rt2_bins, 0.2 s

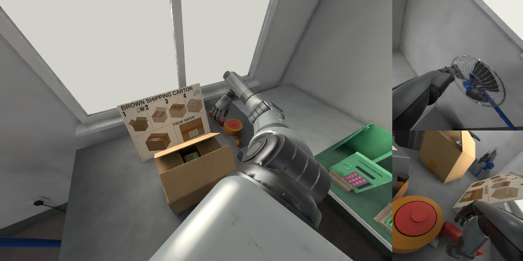R 435 -607 57, 0 0 -100, 17 99 0, 52, tips 17 12 124, 27 81 125, 6 81 124, -16 81 121. L 327 484 261, 64 12 -76, -75 -14 -65, 28, tips 58 -103 74, 33 -143 96, 6 -153 101, -22 -144 97. Base. Head -45 48. Camera 107 -56 620, 47 -47 -74, -71 -71 0

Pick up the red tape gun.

0 128 128 113 128 128 128 116 128 128 128 128 128 128 128 128 128 128 128 128 128 128 128 128 128 128 181 128 128 128 128 128 128 128 128 128 128 128 128 128 128 128 128 128
